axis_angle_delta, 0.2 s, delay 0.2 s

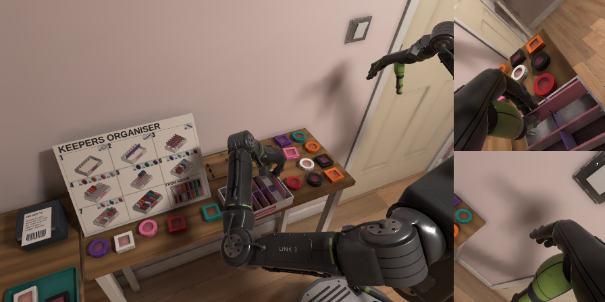R 450 -333 1077, 0 0 -100, 100 0 0, 96, tips 15 -12 123, 21 106 124, 4 106 125, -13 107 122, -28 104 102. L 471 117 860, 5 -10 -99, 16 98 -9, 0, tips 15 -40 124, 23 -53 125, 6 -53 125, -10 -43 56, -22 -42 51. Base. Camera -24 613 1621, 61 -39 -69, -54 -84 -1

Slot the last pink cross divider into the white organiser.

right position: 0.0 0.0 0.0; rotation: -0.63 -0.78 0.05 0.1
left position: 0.3 -0.1 -0.8; rotation: 0.15 0.99 0.00 3.5; thumb: 0.1 -1.1 -0.4; index: -0.1 0.5 -0.2; middle: -0.1 0.5 -0.3; ring: 0.0 0.0 0.0; little: 0.1 0.1 0.1
base: 0.0 0.0 0.0
